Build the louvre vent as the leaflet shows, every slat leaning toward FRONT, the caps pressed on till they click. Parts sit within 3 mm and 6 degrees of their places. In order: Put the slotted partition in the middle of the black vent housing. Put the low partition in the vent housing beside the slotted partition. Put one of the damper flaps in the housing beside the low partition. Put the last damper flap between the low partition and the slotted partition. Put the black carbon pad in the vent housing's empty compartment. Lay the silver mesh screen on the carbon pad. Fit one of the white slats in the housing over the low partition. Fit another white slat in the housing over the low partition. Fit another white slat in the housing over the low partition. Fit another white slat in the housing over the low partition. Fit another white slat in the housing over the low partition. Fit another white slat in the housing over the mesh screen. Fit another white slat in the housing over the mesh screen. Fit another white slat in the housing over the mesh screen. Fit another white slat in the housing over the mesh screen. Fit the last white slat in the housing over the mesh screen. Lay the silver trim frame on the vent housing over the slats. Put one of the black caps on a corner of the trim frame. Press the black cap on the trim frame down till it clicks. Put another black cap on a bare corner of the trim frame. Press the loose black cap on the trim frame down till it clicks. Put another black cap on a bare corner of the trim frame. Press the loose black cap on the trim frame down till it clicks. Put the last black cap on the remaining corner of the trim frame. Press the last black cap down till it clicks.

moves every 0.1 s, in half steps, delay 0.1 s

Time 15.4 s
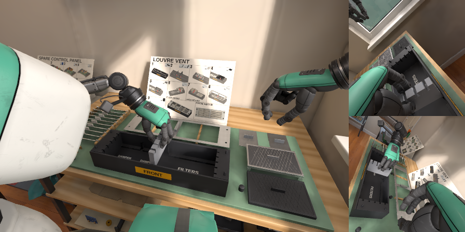C532 R558558343485598512425480564014t515533624i524561625m506561625r490541566l479539560e575559254 L486596363506600500405506532010t515467624i524441625m506441625r490457556l478458551e382558349

L498486502
L500474502t502479493i497511496
L502466500e506478499
L500468498
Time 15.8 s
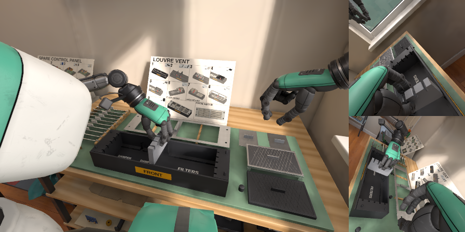C532 R558558343485598512425481564014t515533624i524561625m506561625r490541566l479539560e575559254 L486593363506600500405506531011t515467624i524442625m506441625r490457556l478458551e383558349

L499474496
L500486498
L500494500
hold
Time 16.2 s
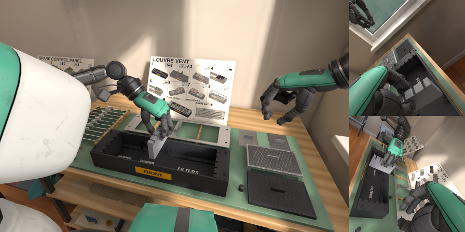C532 R558558343485598512425480564014t515533624i524561625m506561625r490541566l479539560e575559254 L486588363506600500405506531011t515467624i523442625m506441625r490457556l478458551e383554349

hold
L498504498506494499500
L498510498512492498500
L498510498510494499500
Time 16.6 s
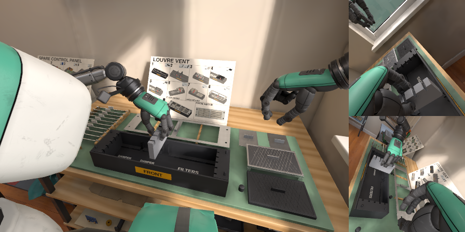C532 R558558343485598512425480564014t515533624i524561625m506561625r490541566l479539560e575559254 L486589363507600503404505529011t515467624i523442625m506441625r490457556l478458551e382554348

L500510498
L500510500
L500512500
L500514500t503479492
